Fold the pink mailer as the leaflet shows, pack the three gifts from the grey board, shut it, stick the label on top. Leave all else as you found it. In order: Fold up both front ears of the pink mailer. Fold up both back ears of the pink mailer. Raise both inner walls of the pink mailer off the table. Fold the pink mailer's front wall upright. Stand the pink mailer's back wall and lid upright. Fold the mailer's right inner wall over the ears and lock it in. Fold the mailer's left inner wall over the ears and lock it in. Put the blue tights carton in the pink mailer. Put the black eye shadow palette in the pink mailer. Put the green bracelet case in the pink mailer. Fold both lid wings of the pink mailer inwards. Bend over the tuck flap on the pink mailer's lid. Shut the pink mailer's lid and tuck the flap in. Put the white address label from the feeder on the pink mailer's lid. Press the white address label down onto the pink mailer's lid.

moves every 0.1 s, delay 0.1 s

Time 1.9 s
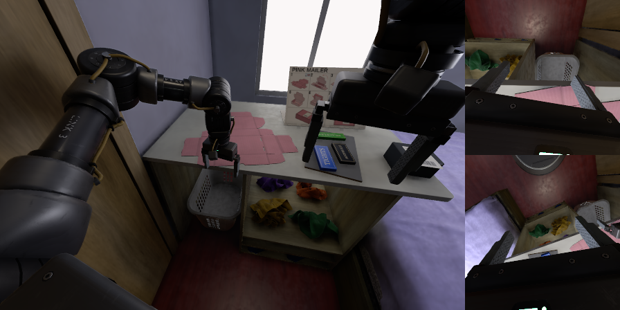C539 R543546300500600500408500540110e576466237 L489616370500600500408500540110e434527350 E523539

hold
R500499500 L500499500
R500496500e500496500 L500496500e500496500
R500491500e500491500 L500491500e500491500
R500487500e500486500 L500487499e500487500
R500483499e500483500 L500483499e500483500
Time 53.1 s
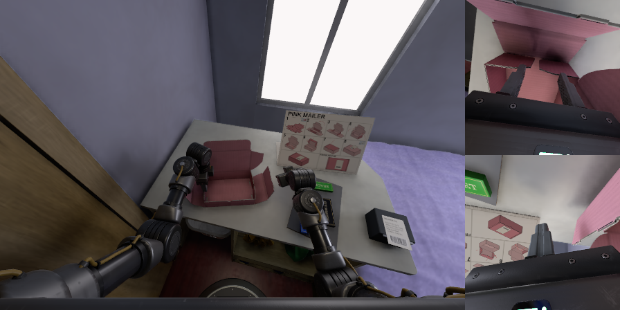C548 R560672369501577563404519479000e567643258 L468677362500600502500498600058e447630287 E500549

R498529501498513514500
R482511501498508509500
R467492500499503504520
R462475500
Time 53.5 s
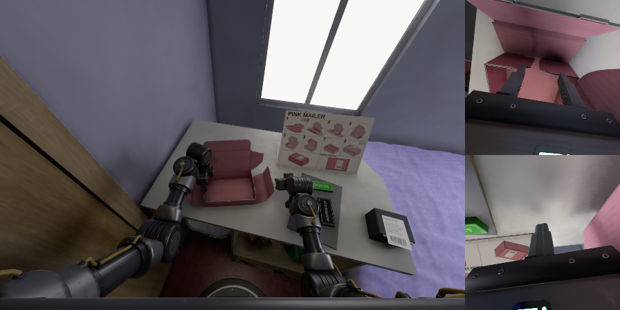C548 R558683369498579562400501495000e558643257 L468677362500600502500498600058e447630287 E500549

R466467500500500500536
R472462501
R473462501499500500528
R471474500
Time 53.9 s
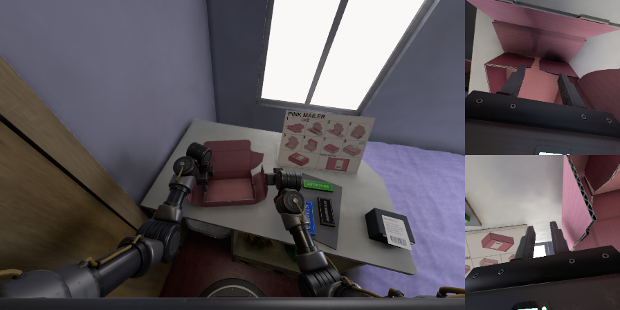C548 R545671368497578562400500496034e558643260 L468677362500600502500498600058e448630288 E500549

R467488500500500500508
R463502500
R463509501
R464517500
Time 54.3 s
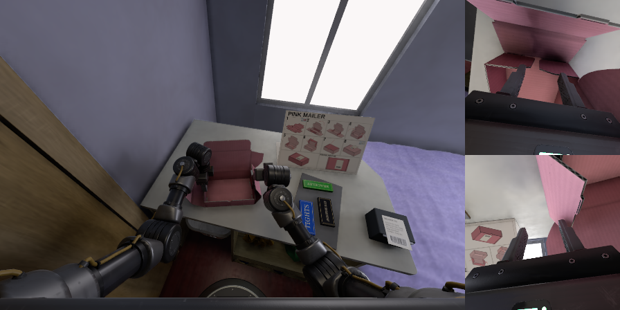C548 R532664368497578562400500496056e562641267 L468677362500600502500498600058e447630287 E500549

R469521500
R479524500
R488523501
R494522501
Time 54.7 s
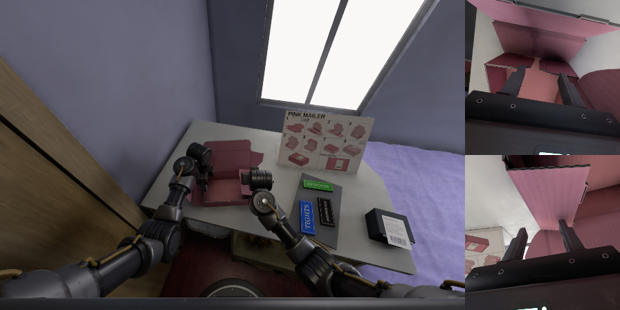C548 R520671367497578562400500496056e557640268 L468677362500600502500498600058e448630287 E500549

R494520501
R496519501
R497519501
R498519501
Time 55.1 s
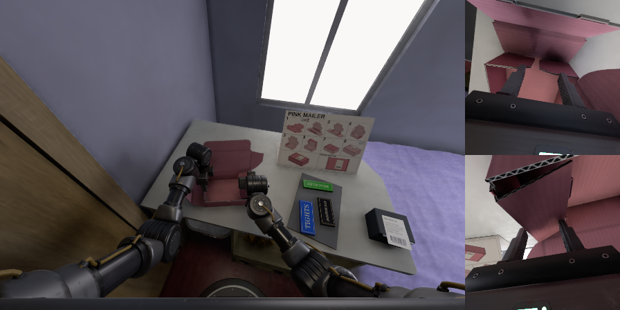C548 R518678367497578562400500496056e553640266 L468677362500600502500498600058e447630288 E500549

R500518501
R505520502
R509513503499500500472
R514507503
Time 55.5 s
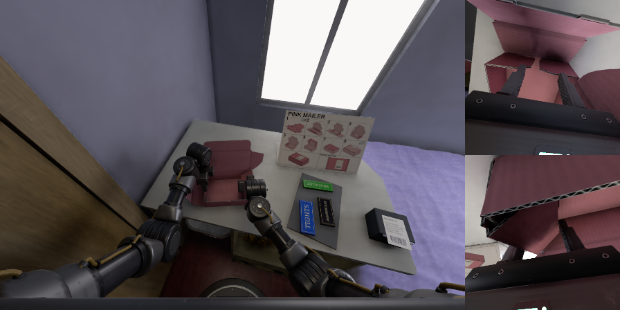C548 R518684367497579562400500495057e552641264 L468677362500600502500498600058e448630288 E500549

R517503503
R515501504500501499460
R509500504500500500490
R503500503500500500490
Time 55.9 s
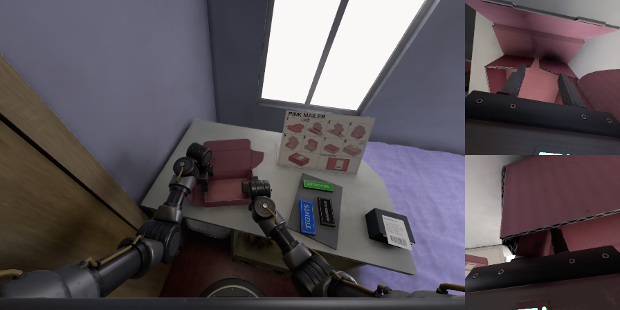C548 R523686367497579561400500495021e554641264 L468678362500600503501497600058e448630287 E500549

R498499502500500500494
R500500502500501500480
R499501502500500500500
R498501502
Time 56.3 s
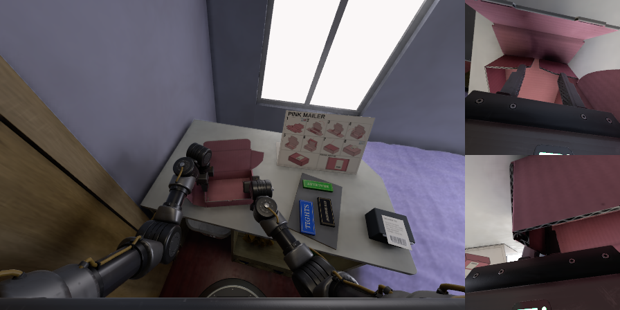C548 R524686367497579561400500495010e554641263 L468678362500600503501497600058e447630287 E500549

hold
hold
hold
hold
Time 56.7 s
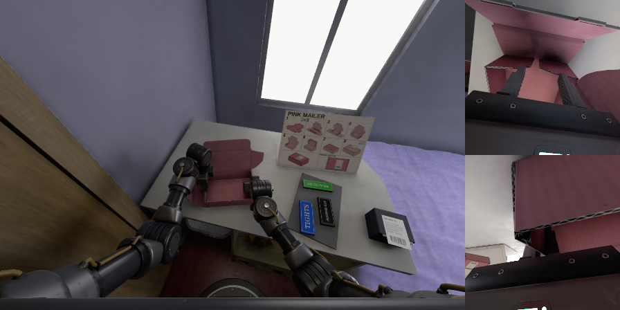C548 R524686367498579561400501495009e554641264 L468678362500600503501497600058e447630287 E500549

R498501502500501501507
R499505502
R500510502
R501515502
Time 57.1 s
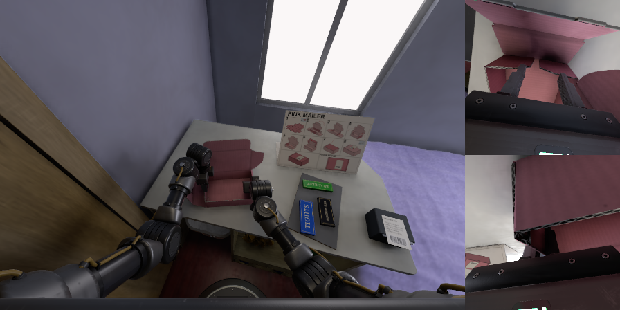C548 R524687367498579561400501495009e554641264 L468678362500600503501497600058e447630287 E500549

R500518502
R500522502
R500524502
R500523502
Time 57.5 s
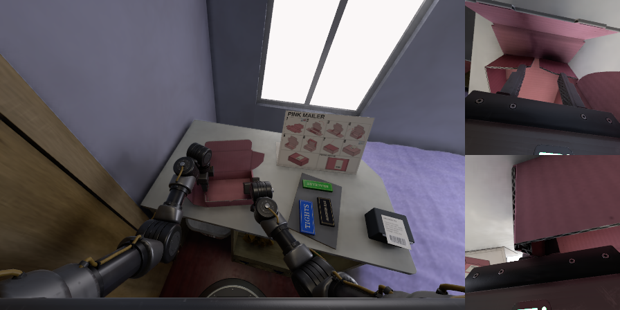C548 R524689368497579561400500495009e554641264 L468678362500600503501497600058e447630288 E500549

hold
hold
hold
hold
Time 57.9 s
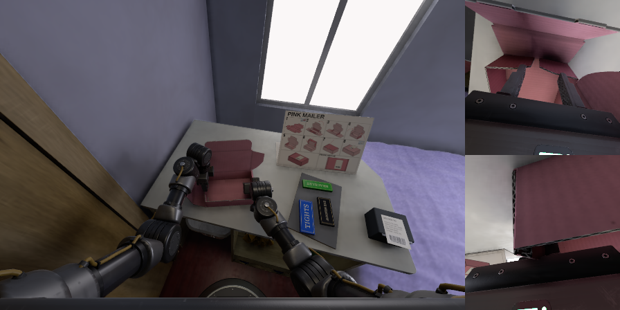C548 R524690368497580560400500495009e553641265 L468678363500600503501497600057e447630289 E500549

R500520503502500500500
hold
hold
hold
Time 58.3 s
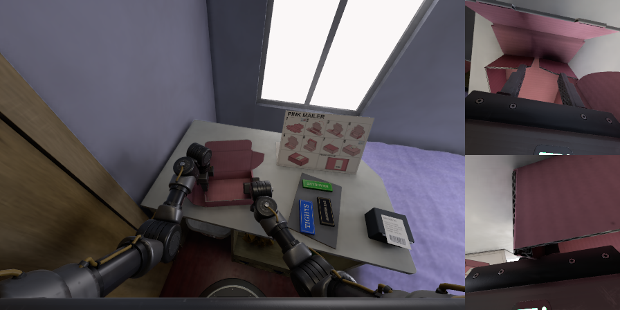C548 R524690368497580560400500496009e553641265 L468678363500600503501497600057e447630289 E500549

R500519503
hold
hold
hold
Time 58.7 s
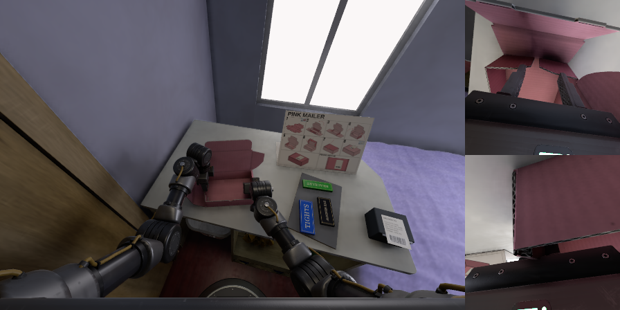C548 R524690368497580560400500496009e553641265 L468678363500600503501497600057e447630289 E500549

hold
hold
hold
hold
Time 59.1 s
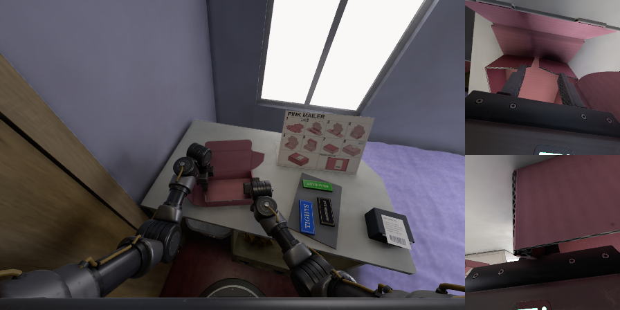C548 R524690368497580559400500496009e553641265 L468678363500600503501497600057e447630288 E500549

R500506503503500500509
R500495503503500500490
R500493504
R500495503
